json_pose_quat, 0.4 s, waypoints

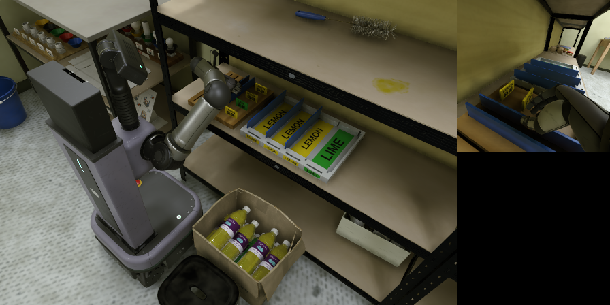R 531 -98 675, 64 0 -77, 0 -100 0, 14, tips 12 26 105, 17 53 105, 3 53 106, -10 53 102. Base. Camera -378 -817 1521, 52 43 -74, 64 -77 0
{"arm": {"position": [0.531, -0.098, 0.675], "rotation": [0.002, -0.941, 0.000, -0.339], "gripper": 0.014, "thumb": [0.012, 0.026, 0.105], "index": [0.017, 0.053, 0.105], "middle": [0.003, 0.053, 0.106], "ring": [-0.010, 0.053, 0.102]}, "base": [0.000, 0.000, 0.000]}

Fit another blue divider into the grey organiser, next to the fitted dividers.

{"arm": {"position": [0.539, -0.099, 0.651], "rotation": [0.001, -0.939, 0.000, -0.344]}}
